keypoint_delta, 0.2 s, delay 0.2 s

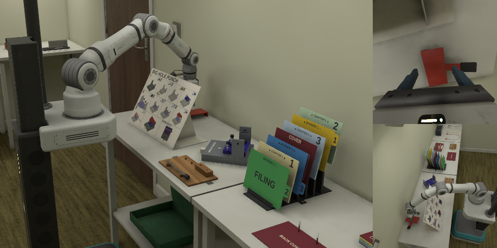R 12 757 2438, -3 100 6, -41 -7 91, 88. Base. Camera 850, 0 34 94, 100 0 0

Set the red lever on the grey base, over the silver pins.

R493531510515493489500507481 B500500500
